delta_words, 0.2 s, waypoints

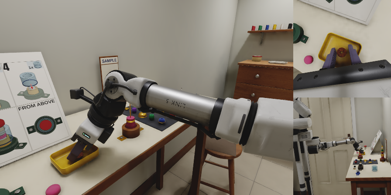R -186 271 358, -59 81 6, 9 0 100, 34. Camera 291, 0 32 95, 100 0 0

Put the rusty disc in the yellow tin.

R down 2 tipaway 0 open 8
